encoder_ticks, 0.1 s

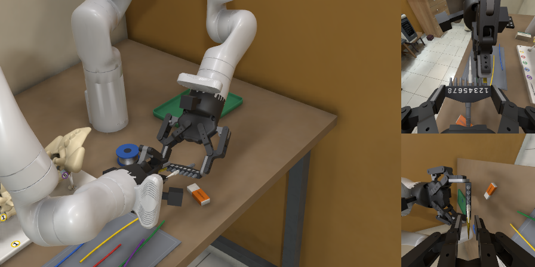R joints 19 50 -5 112 -93 60 70, 398 111 935, -16 90 -41, 7 -40 -91, 24. L joints -17 38 -2 130 -77 54 166, 417 167 928, 14 -79 -59, -99 -17 -1, 79. Camera 965 -546 1640, -47 66 -58, 83 56 -3
2270,2614,1994,3320,994,2730,2840,24,1860,2481,2022,3529,1176,2666,3934,79

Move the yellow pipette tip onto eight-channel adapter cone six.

2268,2617,1993,3321,990,2733,2850,0,1860,2481,2022,3529,1176,2666,3934,69
